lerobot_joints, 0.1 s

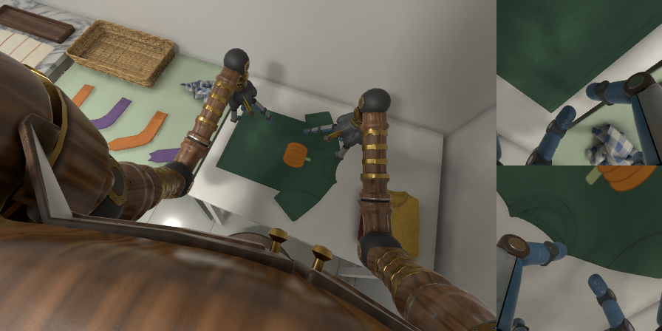R joints 22 19 -40 97 12 -108 21, 654 -150 93, 6 0 -100, 100 0 6, 48, tips 0 -36 178, 145 0 158, 0 32 177, -141 0 162. L joints 36 18 -39 99 12 -108 7, 653 282 94, 7 0 -100, -100 0 -7, 26, tips 0 26 175, 137 0 164, 0 -20 173, -139 0 163. Torso joints 495. Base. Camera 92 23 916, 38 15 -91, 37 -93 0
{"right_j1.pos": 22.2, "right_j2.pos": 19.5, "right_j3.pos": -39.7, "right_j4.pos": 97.1, "right_j5.pos": 11.9, "right_j6.pos": -108.2, "right_j7.pos": 20.5, "right_grip.pos": 25, "right_thumb_x.pos": 0.0, "right_thumb_y.pos": -35.8, "right_thumb_z.pos": 177.7, "right_index_x.pos": 145.3, "right_index_y.pos": 0.0, "right_index_z.pos": 158.3, "right_middle_x.pos": 0.0, "right_middle_y.pos": 31.8, "right_middle_z.pos": 177.3, "right_ring_x.pos": -140.6, "right_ring_y.pos": 0.0, "right_ring_z.pos": 162.3, "left_j1.pos": 35.7, "left_j2.pos": 18.3, "left_j3.pos": -39.1, "left_j4.pos": 98.5, "left_j5.pos": 11.7, "left_j6.pos": -108.3, "left_j7.pos": 6.5, "left_grip.pos": 13, "left_thumb_x.pos": 0.0, "left_thumb_y.pos": 26.0, "left_thumb_z.pos": 174.5, "left_index_x.pos": 137.4, "left_index_y.pos": 0.0, "left_index_z.pos": 164.2, "left_middle_x.pos": 0.0, "left_middle_y.pos": -19.8, "left_middle_z.pos": 172.7, "left_ring_x.pos": -139.2, "left_ring_y.pos": 0.0, "left_ring_z.pos": 163.4, "t1.pos": 494.9, "forward.pos": 0.0, "left.pos": 0.0, "turn_left.pos": 0.0}

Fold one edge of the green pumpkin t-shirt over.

{"right_j1.pos": 21.6, "right_j2.pos": 20.3, "right_j3.pos": -39.3, "right_j4.pos": 95.0, "right_j5.pos": 12.8, "right_j6.pos": -107.5, "right_j7.pos": 20.6, "right_grip.pos": 26, "right_thumb_x.pos": 0.0, "right_thumb_y.pos": -35.1, "right_thumb_z.pos": 179.1, "right_index_x.pos": 146.2, "right_index_y.pos": 0.0, "right_index_z.pos": 157.6, "right_middle_x.pos": 0.0, "right_middle_y.pos": 35.1, "right_middle_z.pos": 179.3, "right_ring_x.pos": -145.5, "right_ring_y.pos": 0.0, "right_ring_z.pos": 158.4, "left_j1.pos": 35.0, "left_j2.pos": 19.4, "left_j3.pos": -38.7, "left_j4.pos": 96.1, "left_j5.pos": 12.8, "left_j6.pos": -107.7, "left_j7.pos": 6.7, "left_grip.pos": 25, "left_thumb_x.pos": 0.0, "left_thumb_y.pos": 34.7, "left_thumb_z.pos": 178.9, "left_index_x.pos": 146.1, "left_index_y.pos": 0.0, "left_index_z.pos": 157.9, "left_middle_x.pos": 0.0, "left_middle_y.pos": -34.5, "left_middle_z.pos": 178.8, "left_ring_x.pos": -145.6, "left_ring_y.pos": 0.0, "left_ring_z.pos": 157.7, "t1.pos": 494.9, "forward.pos": 0.0, "left.pos": 0.0, "turn_left.pos": 0.0}
